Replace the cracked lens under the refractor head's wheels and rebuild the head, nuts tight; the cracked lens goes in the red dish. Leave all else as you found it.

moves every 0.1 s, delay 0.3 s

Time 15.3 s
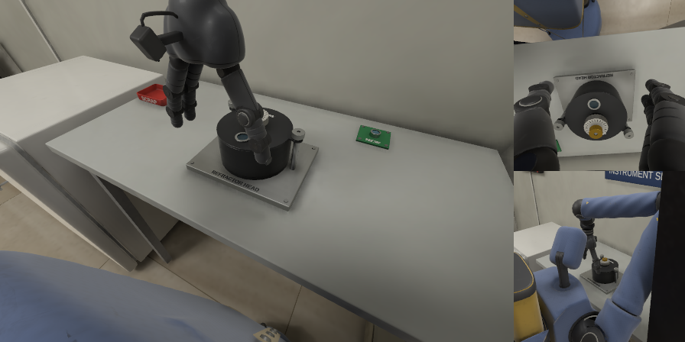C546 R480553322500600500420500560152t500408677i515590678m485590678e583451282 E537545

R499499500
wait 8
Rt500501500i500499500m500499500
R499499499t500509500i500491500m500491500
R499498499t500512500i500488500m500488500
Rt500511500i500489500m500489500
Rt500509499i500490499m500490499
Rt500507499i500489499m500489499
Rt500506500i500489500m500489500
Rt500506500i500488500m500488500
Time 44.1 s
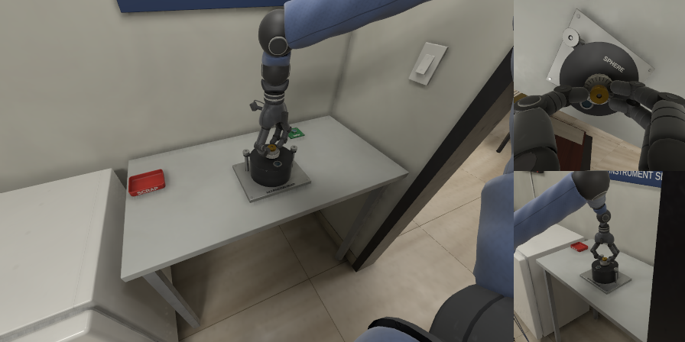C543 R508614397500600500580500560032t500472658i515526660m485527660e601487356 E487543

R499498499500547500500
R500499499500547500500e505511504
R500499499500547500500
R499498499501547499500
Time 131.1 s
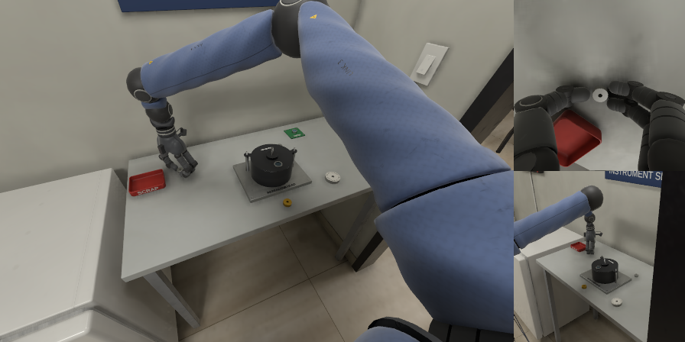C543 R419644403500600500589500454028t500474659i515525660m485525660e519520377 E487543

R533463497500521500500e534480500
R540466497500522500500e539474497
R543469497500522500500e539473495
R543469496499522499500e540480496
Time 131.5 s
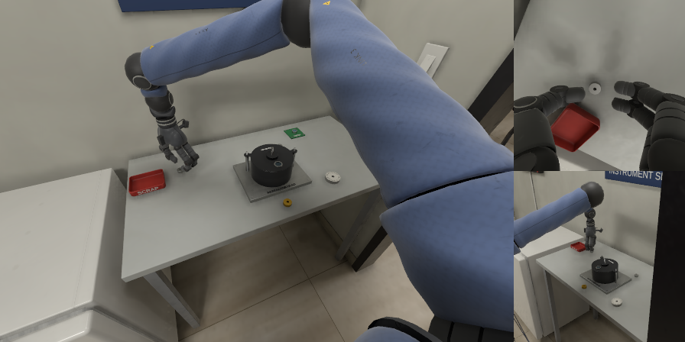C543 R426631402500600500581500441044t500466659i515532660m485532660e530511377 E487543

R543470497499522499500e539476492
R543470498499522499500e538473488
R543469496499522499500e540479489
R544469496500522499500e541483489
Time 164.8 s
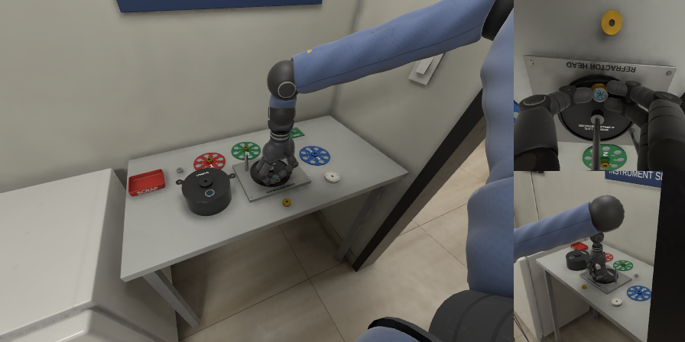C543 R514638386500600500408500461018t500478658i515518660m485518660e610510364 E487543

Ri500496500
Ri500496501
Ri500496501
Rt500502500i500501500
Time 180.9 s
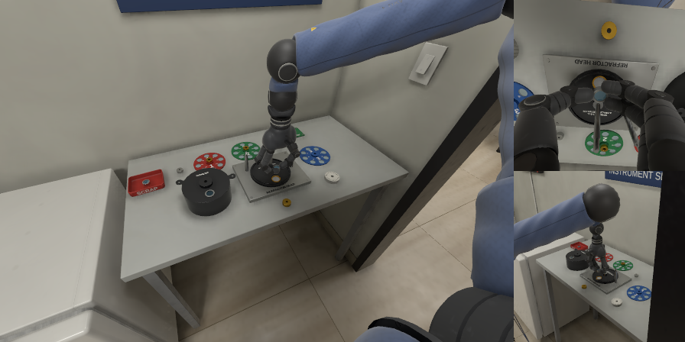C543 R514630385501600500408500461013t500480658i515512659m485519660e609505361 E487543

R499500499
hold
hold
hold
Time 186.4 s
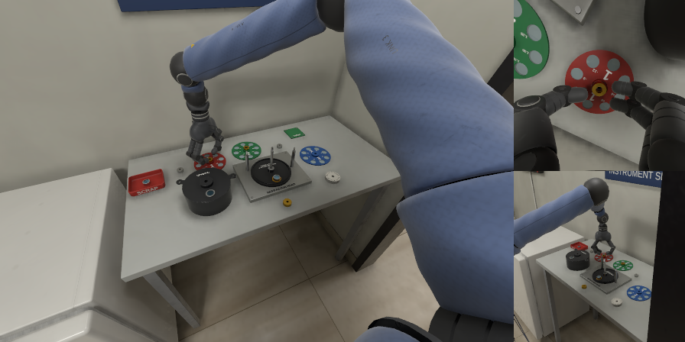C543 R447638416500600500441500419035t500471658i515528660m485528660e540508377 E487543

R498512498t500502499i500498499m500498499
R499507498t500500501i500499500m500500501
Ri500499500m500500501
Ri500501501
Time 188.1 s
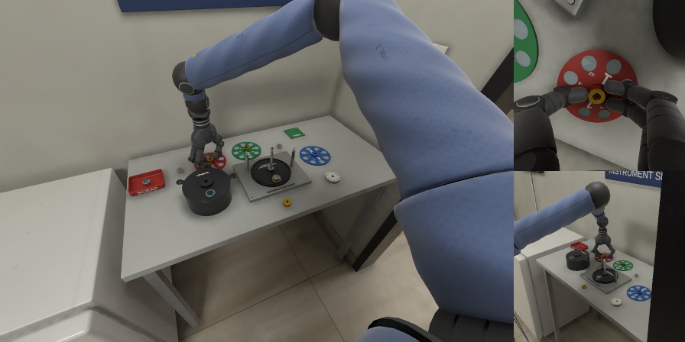C543 R447644416500600500441500419025t500471658i515516660m485522660e539513378 E487543

Rt500517491m500488494
Rt500518491i500484492m500486494
hold
hold
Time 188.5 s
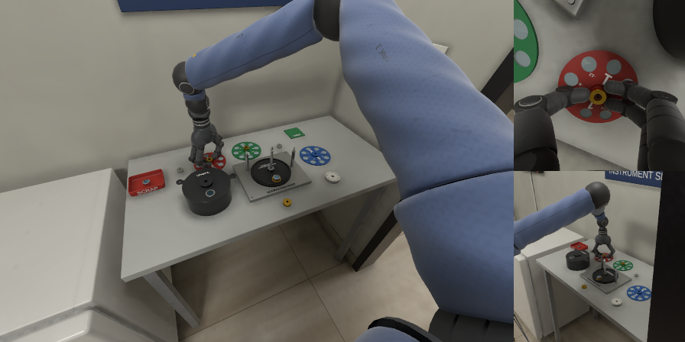C543 R447644416500600500441500419021t500475658i515517660m485520659e539513378 E487543

R500493499
R500484499e500491497
R501469499e502480493
R504456497
R513450494500501500500
R522452493
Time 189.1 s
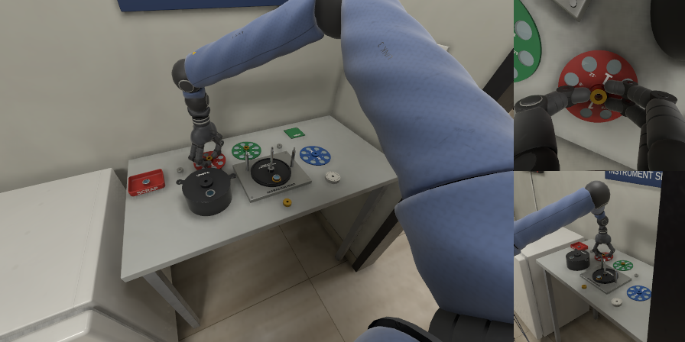C543 R447640416500600500441500419020t500475658i515517661m485520660e540508376 E487543

R533458490
R539465488e539477488
R544472486500501499500e542481488
R547477485e545486488
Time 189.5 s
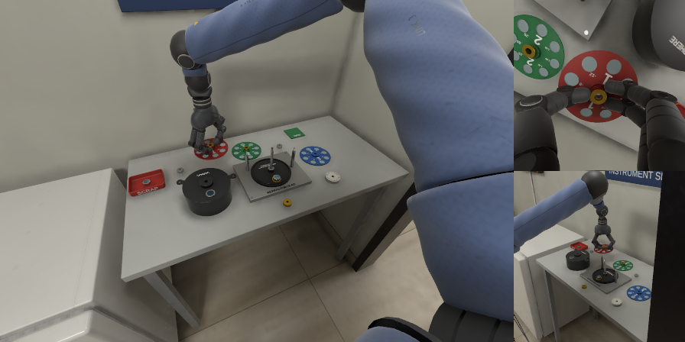C543 R454620414499600500440500420020t500475658i515517661m485520660e552496372 E487543

R549481484499501499500e547490488
R550485484e548492487
R550486484499501500500e549494485
R550487483i500483490m500485492e548496483
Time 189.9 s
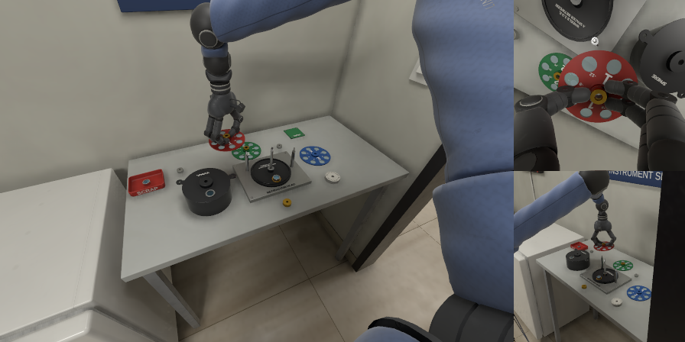C543 R477608407500600501439500420020t500475658i515517661m485520660e573488366 E487543

R550489483e547499483
R547491485499501499500e543501484
R534500489e531504490
R520509493
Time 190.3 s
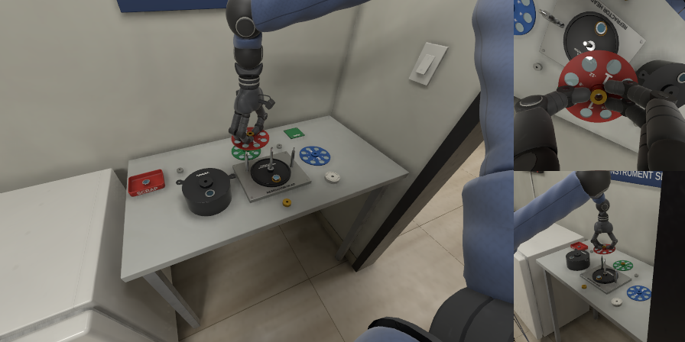C543 R496603401499600500439500421020t500475658i515517661m485520660e595485357 E487543

R508509497
R502503498500500499500
hold
hold
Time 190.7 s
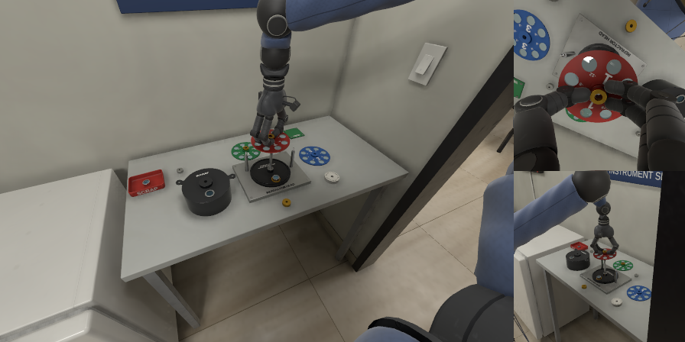C543 R509605397499600500438499421020t500475658i515517661m485520660e604488355 E487543

hold
R499498499
R498502499
R498509498
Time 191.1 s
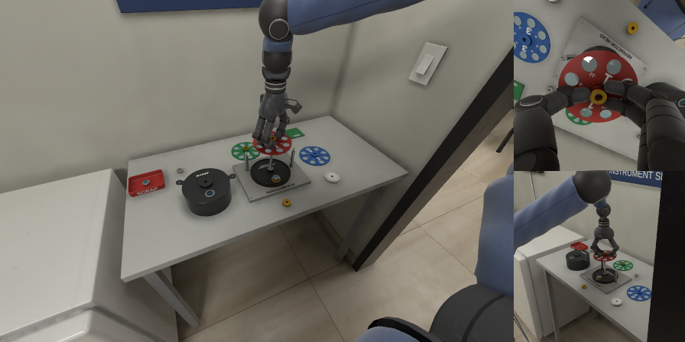C543 R509606397500600500438500421020t500475658i515517661m485520660e604487355 E487543

R499514498
R499513498
R499512498
R499515498e499509505
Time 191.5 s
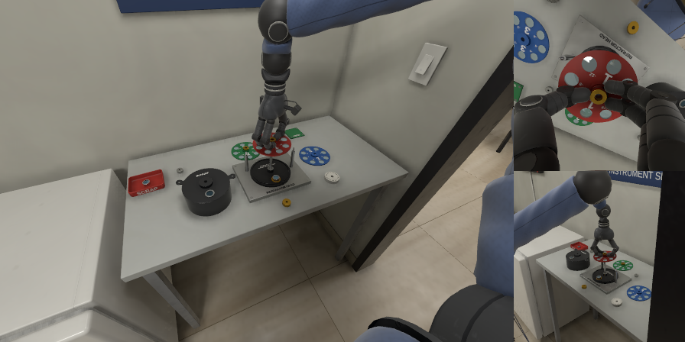C543 R509609397500600500438500421020t500475658i515517661m485520660e604490356 E487543

R499521499e498511507
R499527499e498516510
R499531499e499518511
R499532499
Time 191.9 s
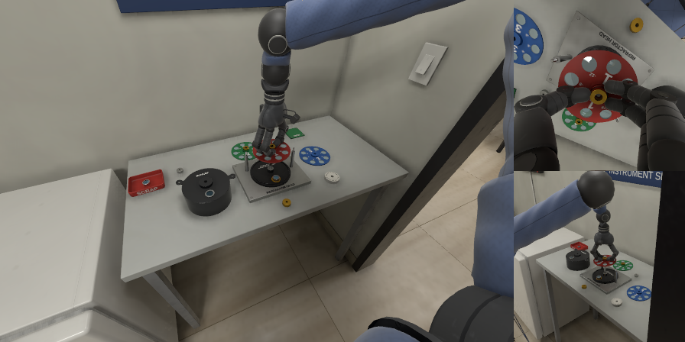C543 R509617397500600500438500421020t500475658i515517661m485520660e603493359 E487543

R499526499
R499518498e503520509
R499509498t500509496i500491495m500492496e505517506
R500503499t500500501i500499500m500499500
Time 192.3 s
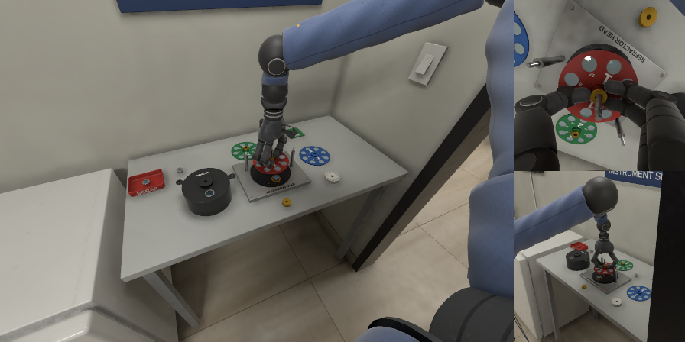C543 R509630397500600500438500421020t500475658i515517661m485520660e601500363 E487543

R500500499t500498500i500502500m500502500
Rt500497500i500503500m500503500
Rt500496500i500505500m500504500
Rt500496500i500510500m500506500
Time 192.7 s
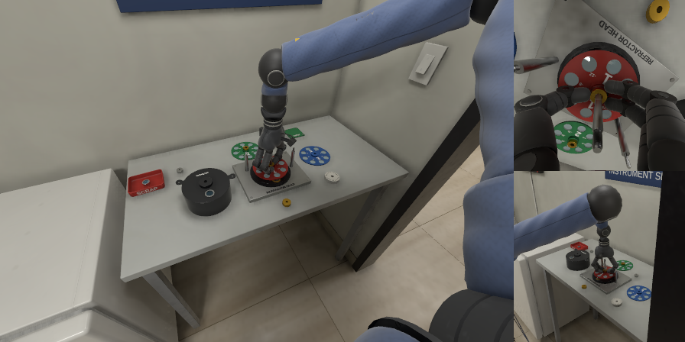C543 R509634397500600500438500421021t500474659i515517661m485520661e602504364 E487543

Rt500499500i500508500
Ri500505499
R499498499i500502499
R499489499t500499500i500502499m500502500
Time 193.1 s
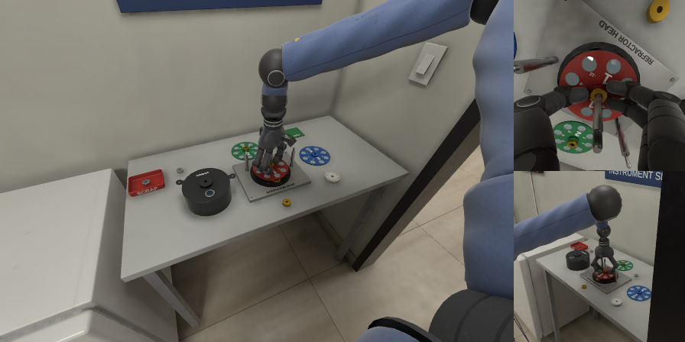C543 R509634397500600500438500421031t500470659i515524661m485525660e603504365 E487543

R499477499t500499500
R499465498i500501500
R499456498e504479487
R499450500e502475486
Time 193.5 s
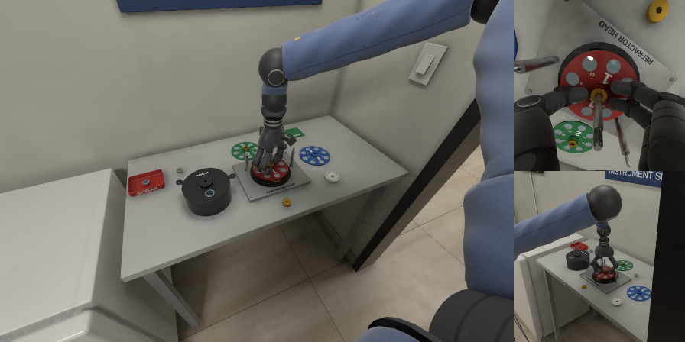C543 R509629397500600500438500421035t500470659i515528660m485528660e603502363 E487543

R497447502e500475486
R493449507e494477489
R489454515e487480493
R483476525e477491505
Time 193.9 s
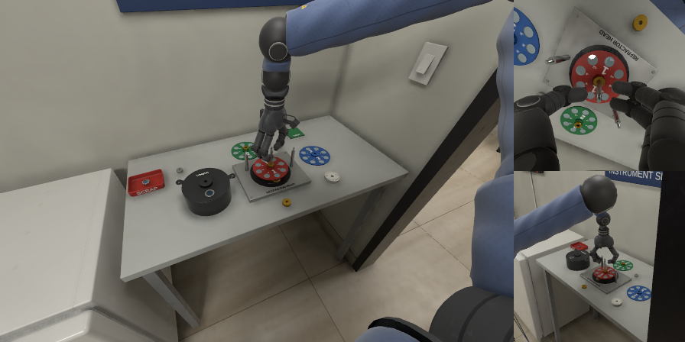C543 R509612397500600500438500421035t500470659i515528660m485528661e605491357 E487543

R478501534e468503516
R477522536e467514522
R479532532e470520522
R481537529e473524522
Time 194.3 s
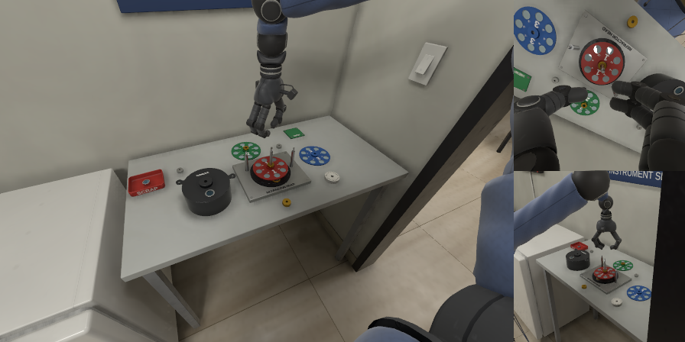C543 R502598408500600499438499421035t500470659i515528660m485528661e595486358 E487543

R481538527e473526522
R481539527e473527521
R482540527e473529520
R482539527e473530519
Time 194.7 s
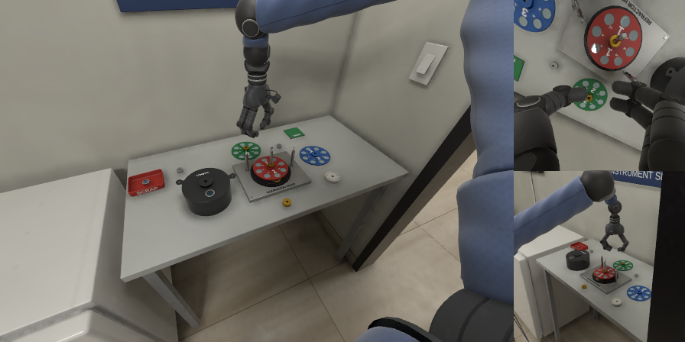C543 R494614422500600499438499421035t500470659i515528660m485528661e582495367 E487543

R483537525e474529517
R488531517e481524513
R493523509
R497513503
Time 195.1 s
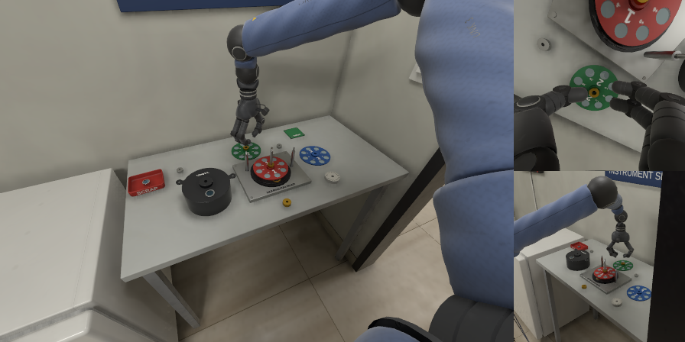C543 R487629433500600499438499421035t500470659i515528660m485528661e569506375 E487543

R499505500
hold
R499499499
hold
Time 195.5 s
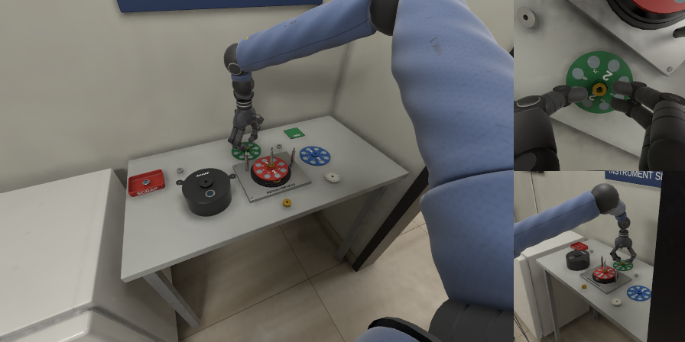C543 R484638437500600499438500421035t500470659i515528660m485528661e567511377 E487543

hold
R499506498t500501500m500499500
R499513498i500499500
R499516499
R498512499t500501500e499516505
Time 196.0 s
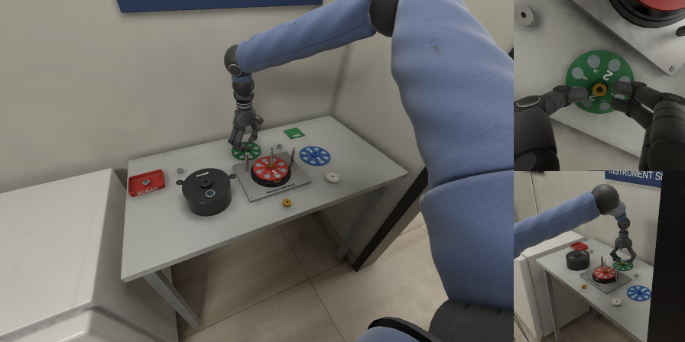C543 R484639437500600500438500421035t500470659i515528660m485528661e567512377 E487543

R498506499e500514504
R500501499
R500501499
Rt500503500i500496500m500496500
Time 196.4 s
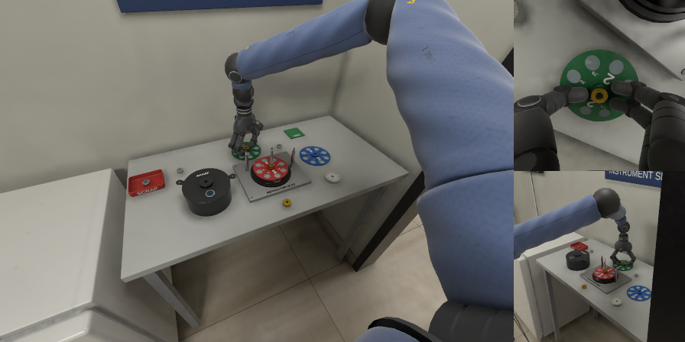C543 R484644437500600500438500421033t500471659i515527660m485527660e567516379 E487543

Rt500504500i500495500
Rt500501500m500496500
Rt500498500i500496500m500496500
Ri500496501m500496501
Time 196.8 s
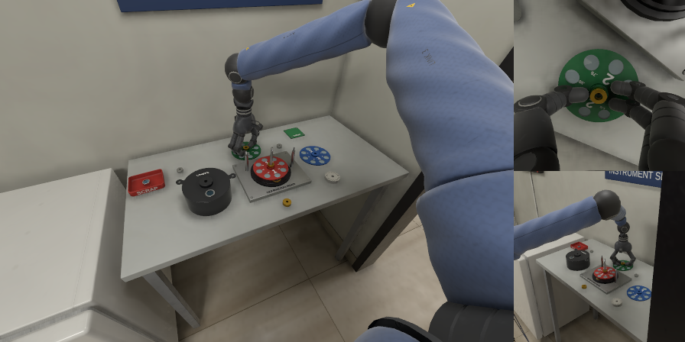C543 R484644437500600500438500422028t500473658i515523659m485524659e567516379 E487543

Ri500496501m500501501
Ri500496501
Ri500496501
Rt500502501i500500501m500501501
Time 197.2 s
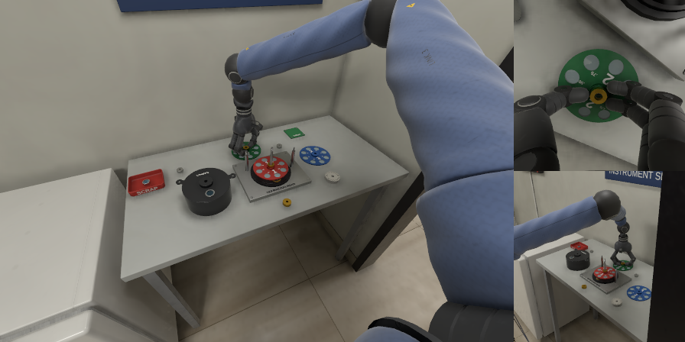C543 R484644437500600500438500421026t500472658i515520660m485521659e567516379 E487543

Rt500508498i500496498m500495499
Rt500515494i500491495m500489496
Rt500518491i500486492m500486493
hold
Rt500518492i500484493m500487494
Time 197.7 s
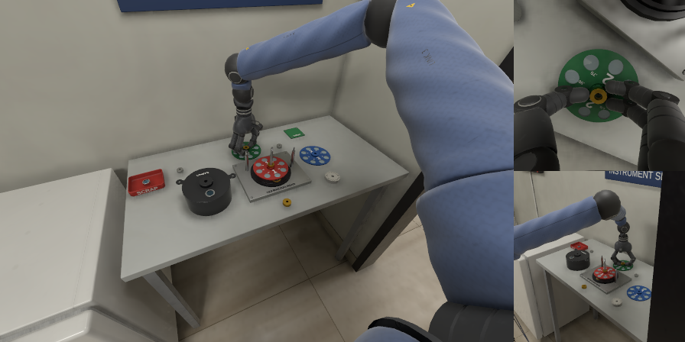C543 R484644437500600500438500422021t500475658i515518659m485519659e567516379 E487543

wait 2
R500493499
R500484498
R500469497i500483490m500486492
R502458494
R507452487e511473489
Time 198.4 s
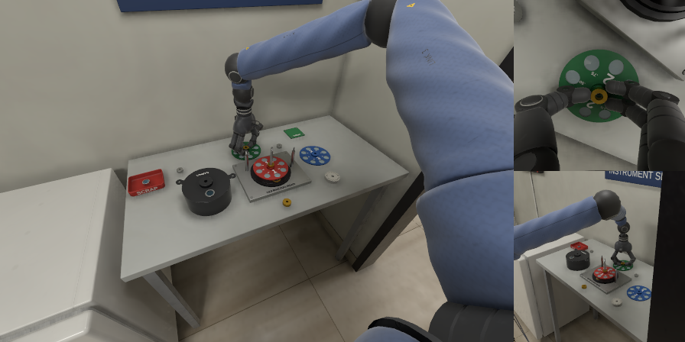C543 R484643437500600500438500422021t500476658i515519661m485520660e568515378 E487543

R511452480e516471486
R516455474
R520460469
R522465464
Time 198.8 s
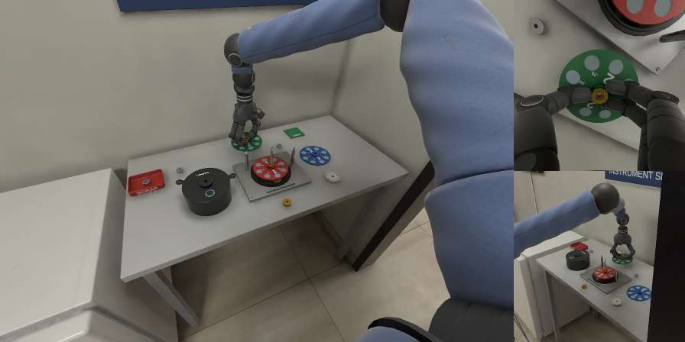C543 R487623432500600500438500421021t500476658i515519661m485520660e574503373 E487542

R523469461e533483482
R524472460e533485481
R524475459e533488481
R525482458e535493482
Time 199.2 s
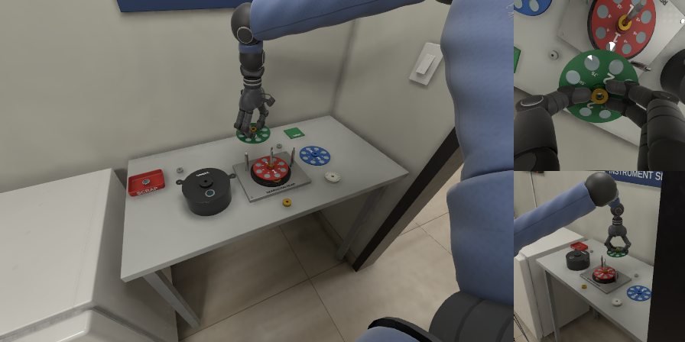C543 R495609419499600501438500421021t500476658i515519661m485520660e589494364 E487543

R524490460e533498485
R516505473e521506494
R506517488e507511503
R500514497
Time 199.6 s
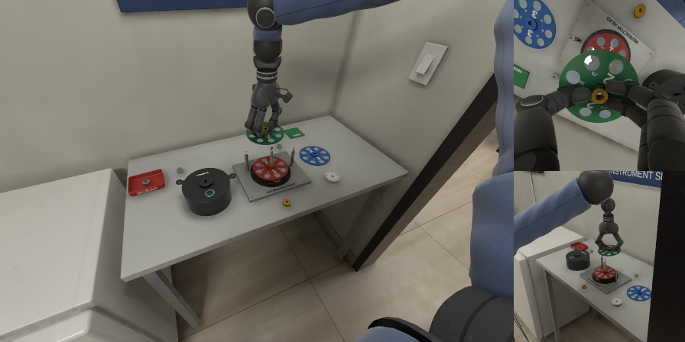C543 R507600400499600501438501421021t500476658i515519661m485520660e604490356 E487543

R499504498
hold
hold
hold
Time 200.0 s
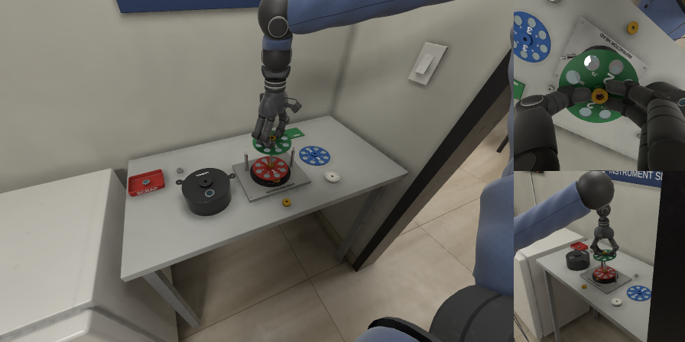C543 R509605397500600500438500421021t500476658i515519661m485520660e606492356 E487543

hold
R499506500
R499512500
R499513499
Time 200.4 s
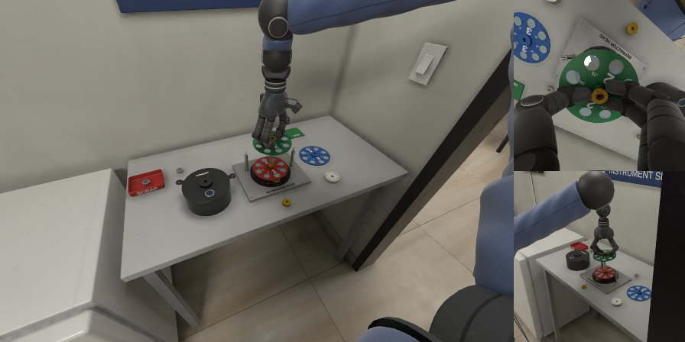C543 R509605397500600500438500421021t500476658i515519661m485520660e606492357 E487543

R499511498
R499510498
R499511499
R499517499t500516492i500482489m500485492e499510506
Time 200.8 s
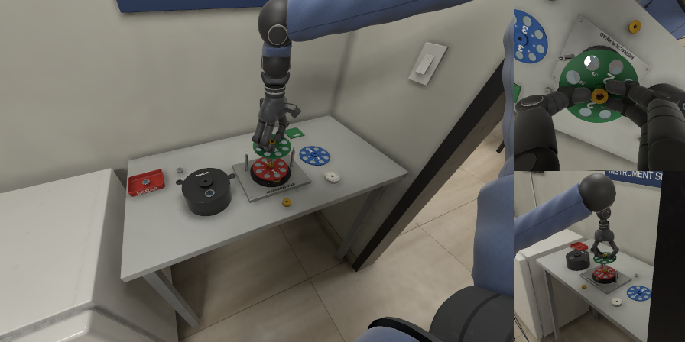C543 R509610397500600500438500421021t500476658i515519661m485520660e606495358 E487543

R499524499e498513508
R499526499e499516509
R499525499e500516508
R500519498
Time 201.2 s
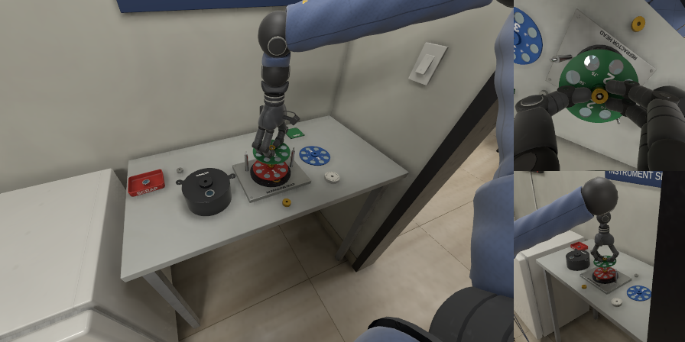C543 R509618397500600500438500421021t500476658i515519661m485520660e605499361 E487543

R500511499t500512494i500486492m500489494
R499504499t500504498i500495497m500496498
R499501499t500499500i500501500m500501500
Rt500498500i500502500m500502500
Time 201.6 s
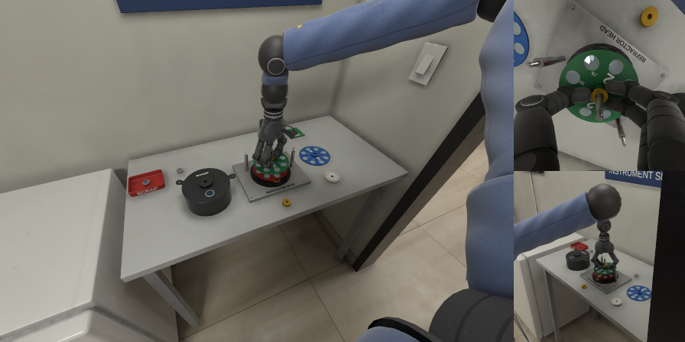C543 R509628397500600500438500421021t500476658i515519661m485520660e604504364 E487543

Rt500496500i500504500m500504500
Rt500495500i500505500m500505500
Rt500497500i500507499m500505500
Rt500499500i500505499
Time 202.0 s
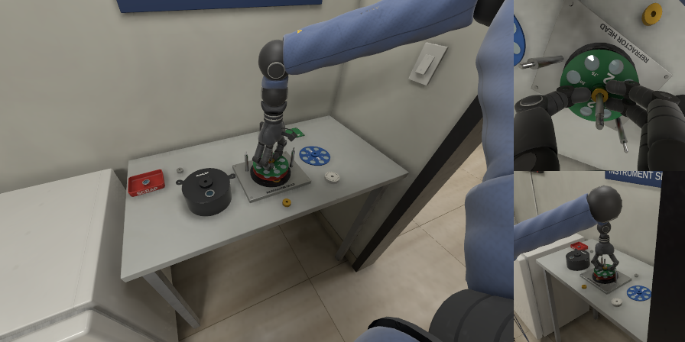C543 R509629397500600500438500421023t500475658i515520661m485521660e604504364 E487543

Rt500501500i500503499
R499492498t500499501i500502500m500502500
R499481498
R499468499t500499500e503485491
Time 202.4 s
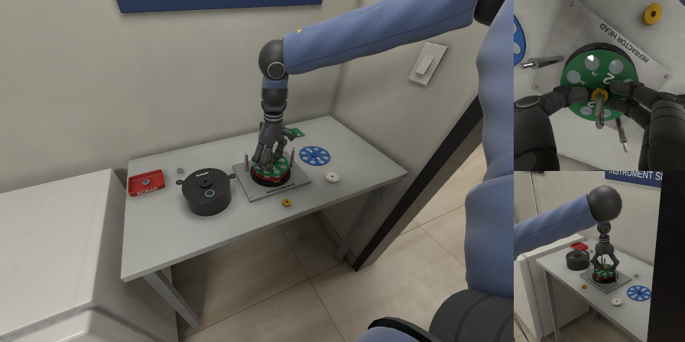C543 R509629397500600500438500421033t500471658i515526660m485526660e604504364 E487543

R500456499e503479488
R501449500e505476485
R504446503e505476484
R515454509e510483484
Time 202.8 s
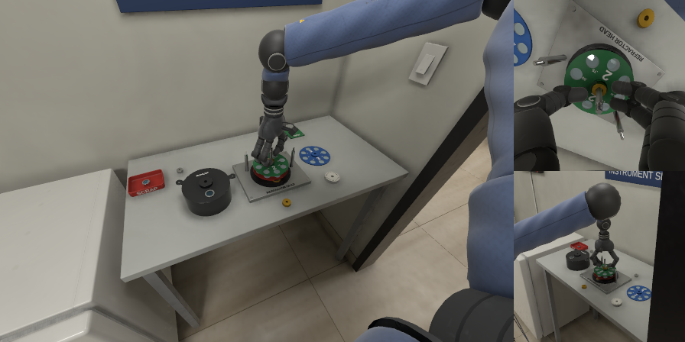C543 R509616397500600500438500421035t500470659i515528660m485528660e605498360 E487543

R529468518e516489484
R540488524e516489483
R544505526e516496488
R542516525e518509496
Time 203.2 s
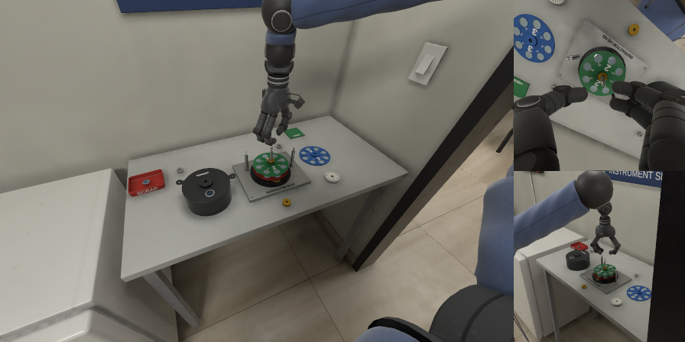C543 R516597402499600500438500421035t500470659i515528660m485528661e611489352 E487543

R541523525e520520501
R540527524e521528504
R540529523e519528504
R538531521e515524503
